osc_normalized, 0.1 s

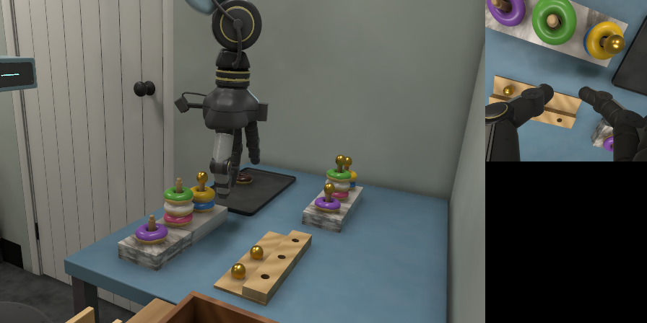R 788 27 122, -1 2 -100, -9 100 2, 35, tips 0 -30 175, 30 124 158, 0 28 178, -30 123 159. Camera 1001 -639 367, -26 92 -28, 96 28 5

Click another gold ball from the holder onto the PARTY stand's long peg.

[0.102, -0.081, -0.065, 0.000, 0.000, 0.000, 0.54, 0.000, 0.000, 0.000, 0.000, 0.000, 0.000, 0.000, 0.000, 0.000, 0.000, -0.008, 0.003]
